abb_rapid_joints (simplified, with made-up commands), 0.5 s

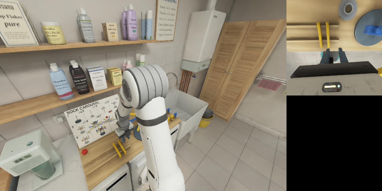R joints -7 18 127 -1 34 -12, 462 47 1035, 1 0 -100, 33 -95 1, 29. Torso joints 604. Base. Camera 6 114 1658, 78 -34 -52, -40 -92 0
MoveAbsJ [-6.8,18.5,127.0,-0.5,34.3,-11.8], v10, fine, tool0;
g_MoveTo 28.7;
Set_torso [604.0];
Set_base [0.0,0.0,0.0];

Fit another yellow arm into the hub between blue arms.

MoveAbsJ [-10.5,24.9,129.1,0.2,25.8,-4.4], v150, fine, tool0;
